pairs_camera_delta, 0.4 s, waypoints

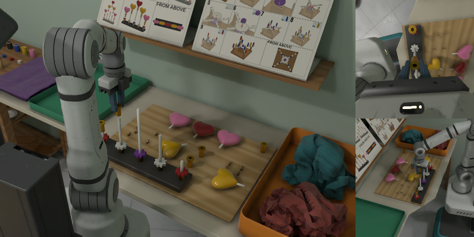R -200 -43 1235, -2 82 57, 53 -48 70, 25. Base. Camera 1685, 2 -82 -57

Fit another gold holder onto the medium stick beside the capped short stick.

position x=+0 y=+8 z=+7 rotation rx=-0.1 ry=-0.3 rz=+0.4 grip=-24
